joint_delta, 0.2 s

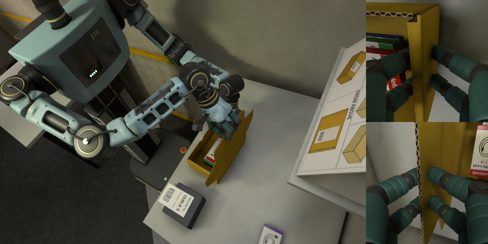R joints 72 5 -69 72 45 -92 -116, 595 9 263, 41 -3 -91, -91 9 -41, 0, tips 18 -7 130, 19 7 130, -19 8 130, -19 -6 131. L joints 30 9 -24 71 33 -90 -76, 526 123 49, 1 -26 -97, 9 96 -26, 4, tips 19 10 130, 19 -10 131, -19 -10 130, -19 10 130. Torso joints 798. Base. Camera 757 -277 854, -44 36 -82, 83 52 -22

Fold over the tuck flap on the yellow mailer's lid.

R479536461611424501578500t500514493i500479488m500479488r500521488 L500500500498501502498496t500486493i500523488m500522488r500478488 B500500500
